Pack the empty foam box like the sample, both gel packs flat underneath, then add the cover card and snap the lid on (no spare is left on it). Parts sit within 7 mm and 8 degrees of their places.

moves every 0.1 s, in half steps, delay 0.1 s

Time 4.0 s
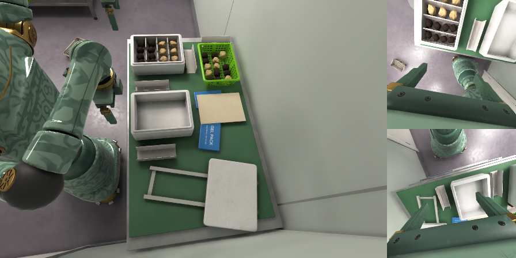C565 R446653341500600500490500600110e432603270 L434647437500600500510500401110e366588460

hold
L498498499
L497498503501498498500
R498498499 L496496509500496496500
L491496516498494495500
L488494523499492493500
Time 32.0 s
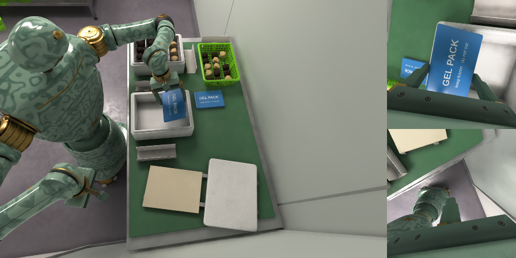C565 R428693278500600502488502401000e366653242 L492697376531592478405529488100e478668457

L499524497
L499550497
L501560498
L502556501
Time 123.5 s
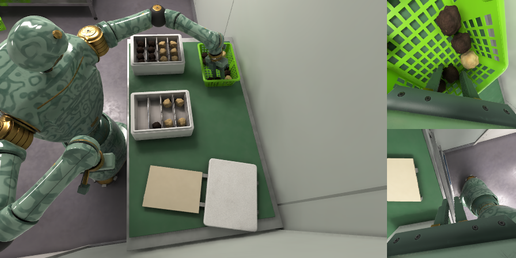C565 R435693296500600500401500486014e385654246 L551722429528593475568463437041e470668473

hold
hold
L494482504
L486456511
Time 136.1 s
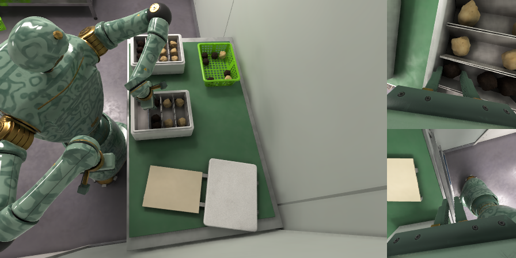C565 R435693296500600500401500486014e385655246 L470714382519595525515522404042e477639436

L494418493500496500500
L508408506499490502500
L539420526494478504500e476474551
L567442547489466504500e485498570
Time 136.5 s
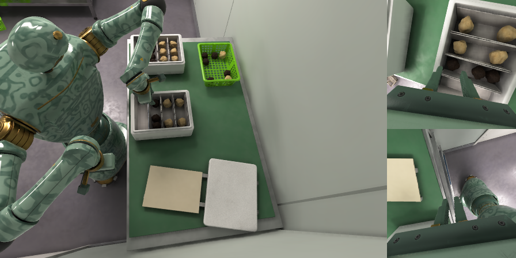C565 R435693296500600500401500486014e385655246 L469700381519595525517522404042e471629437

L587470562489460504500e492516573
L594488565489460504500e496526564
L596498566491462505500e500534555
L598502566492464503500
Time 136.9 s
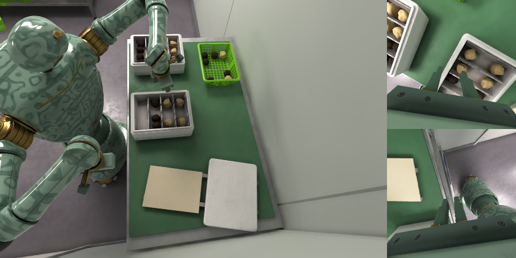C565 R435693296500600500401500486014e385655246 L487689393508598520543515411042e469631452

L598502566491464500500
L598502566489464500500
L598502566490464498500
L600504567490464498500
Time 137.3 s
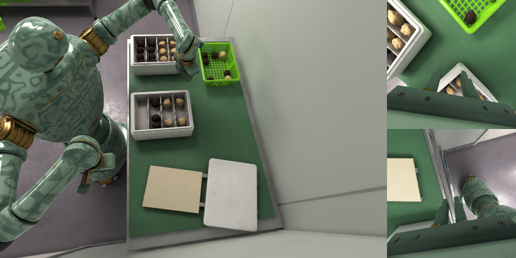C565 R435693296500600500401500486014e385655246 L508689407501599513565510425042e469638460

L600506565490462498500
L598512564490460498500
L588536558491462496500
L575560548491466496500
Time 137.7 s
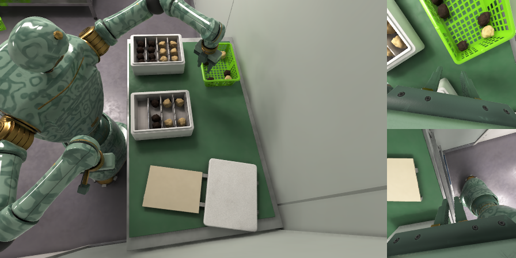C565 R435693296500600500401500486014e385655246 L529690420498600505584504445042e472643460

L549568532494476498500
L521560516499488497500
L505536504
hold
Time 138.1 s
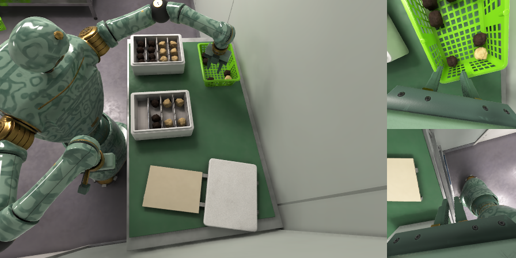C565 R436693296500600500401500486014e385655246 L540703428499600500592501461042e475651458

hold
hold
L501524503498498499505
L502550505
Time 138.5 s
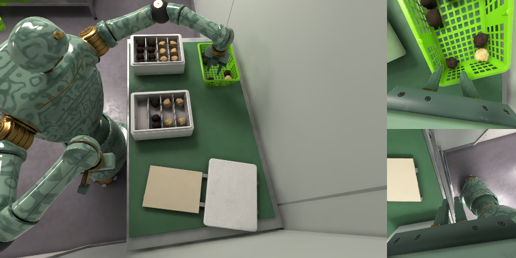C565 R435693296500600500401500486014e385655246 L540705428499600500592501461042e475652459

L501564503
L500562500
L498550499
L497534501
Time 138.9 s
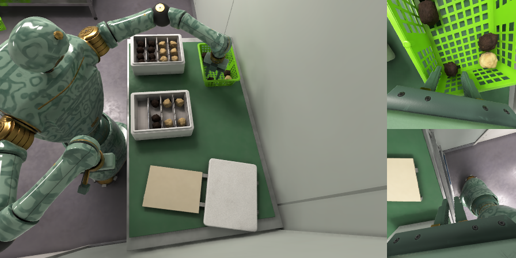C565 R435693296500600500401500486014e385655246 L541717428500600500592500462047e476657460

L499516502
hold
hold
hold
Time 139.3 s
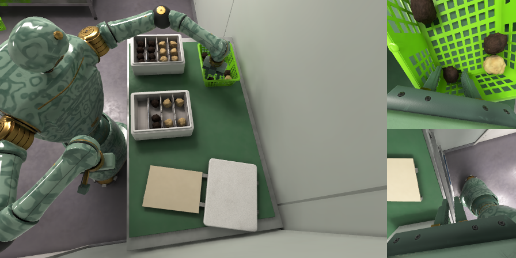C565 R435693296500600500401500486014e385655246 L541722428500600500592500462047e476659460

L498498499500500500497
L498498499500500500496
hold
L500500500501500498497
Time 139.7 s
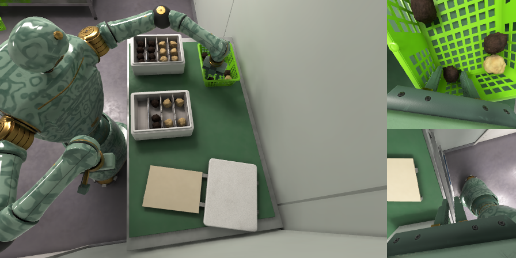C565 R435693296500600500401500486014e385655246 L541722428500600500592500462043e476659460

hold
L497498501500500500497
L497498501
L499498502500500500497
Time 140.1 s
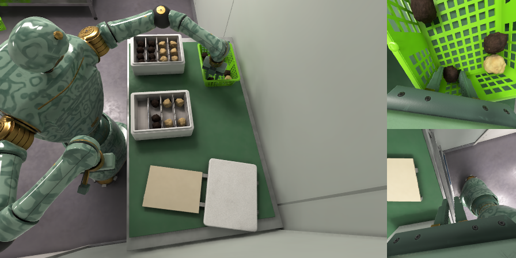C565 R435693296500600500401500486014e385655246 L541722428500600500592500462038e476659461

L500482500
L500452500
L493422495500504500496
L484404487500508500509
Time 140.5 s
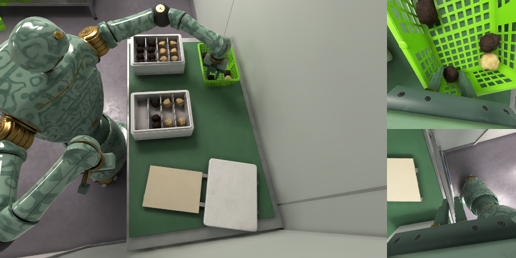C565 R435693296500600500401500486014e385655246 L541717428500600500592500462036e476657461

L464408471500520500500
L439428450500534500497
L419454435500540500509
L407476427501540503500e484474513
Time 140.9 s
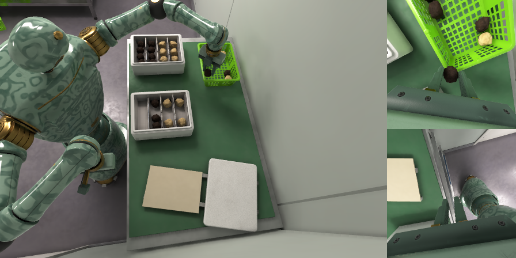C565 R435693296500600500401500486014e385655246 L531698420501600500584499445036e473649462

L404490424501540503500
L403496423499538502500
L403496423499538502500
L403496423499540502500
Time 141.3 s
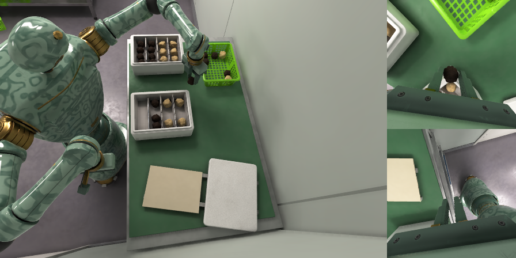C565 R435693296500600500401500486014e385655246 L514696406501600500567500426036e471645464

L403496421499540502500
L403494421499540502500
L402496420499546502500
L403500423499554502500
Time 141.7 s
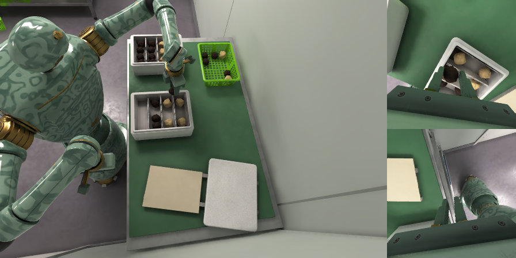C565 R435693296500600500401500486014e385655246 L493695389501600501542500409036e472641458

L416508433499546502500
L437518449497524501500
L461520470497508503500
L481510488
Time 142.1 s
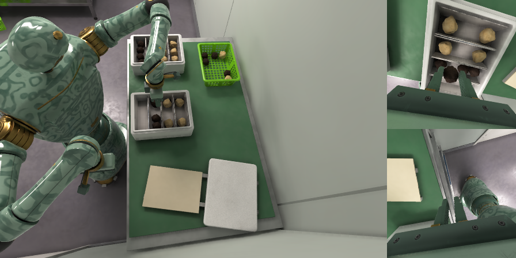C565 R435693296500600500401500486014e385655246 L475697374501600500513500401036e474638447

hold
L498500499500500500500
hold
L498514499
